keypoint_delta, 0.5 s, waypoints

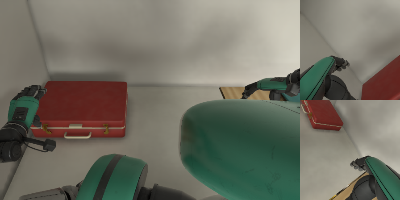R 378 502 567, 0 100 1, -59 -1 81, 96, tips 15 -12 123, 21 105 124, 4 106 125, -13 107 121, -28 104 102. L -339 522 560, -10 65 75, -6 75 -66, 96, tips 15 12 123, 21 -106 124, 4 -106 125, -13 -107 122, -28 -103 103. Base. Camera 769, 2 65 76, 100 -4 0

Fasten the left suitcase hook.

done
